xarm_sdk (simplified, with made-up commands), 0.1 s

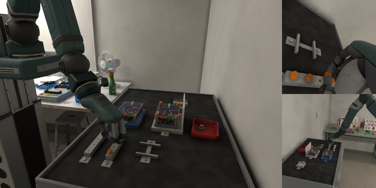R 550 -275 31, 11 -6 -99, 85 -51 12, 0, tips 18 35 106, 19 57 107, 7 44 68. Base. Camera 711 -655 315, -21 92 -33, 97 23 1
arm.set_servo_cartesian([549.6, -275.1, 31.5, 172.9, 0.0, 59.1])
arm.set_gripper_position(4)
arm.move_thumb(17.7, 35.1, 105.6)
arm.move_index(18.6, 57.2, 106.9)
arm.move_middle(6.7, 44.0, 68.4)
base.move(0.0, 0.0, 0.0)

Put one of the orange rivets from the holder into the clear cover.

arm.set_servo_cartesian([549.3, -274.9, 34.9, 173.0, -0.1, 59.2])
arm.set_gripper_position(0)
arm.move_thumb(18.0, 39.7, 103.6)
arm.move_index(19.6, 52.2, 104.9)
arm.move_middle(6.7, 44.0, 66.2)
